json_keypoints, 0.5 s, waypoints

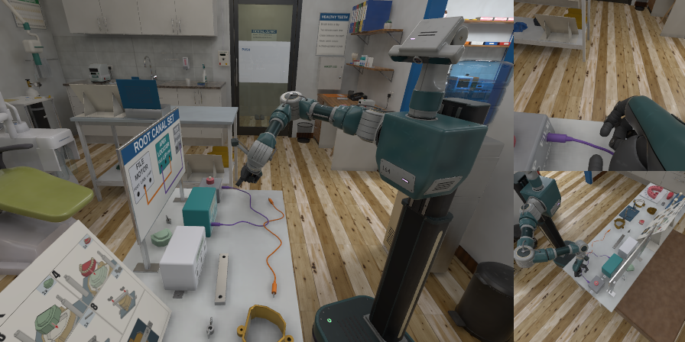R 502 -357 914, 47 -14 -87, -54 -83 -16, 14, tips 17 27 107, 17 67 108, 7 43 74, -10 40 66, -21 40 59. Base. Camera 716 559 1424, -27 -86 -43, -96 29 2
{"arm": {"points": [445.5, -339.5, 1018.4, 510.9, -342.6, 916.4, 492.6, -370.5, 911.1], "thumb": [17.1, 26.7, 106.7], "index": [17.1, 67.4, 108.1], "middle": [6.6, 43.5, 74.4], "ring": [-9.6, 40.2, 65.7], "little": [-20.9, 39.6, 59.1]}, "base": [0.0, 0.0, 0.000]}

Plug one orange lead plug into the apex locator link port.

{"arm": {"points": [405.5, -246.9, 1006.9, 448.1, -290.2, 902.0, 417.2, -303.2, 900.3], "thumb": [17.1, 26.9, 106.9], "index": [17.0, 68.1, 107.9], "middle": [6.6, 43.5, 73.6], "ring": [-9.7, 40.3, 65.5], "little": [-21.6, 39.6, 58.5]}}
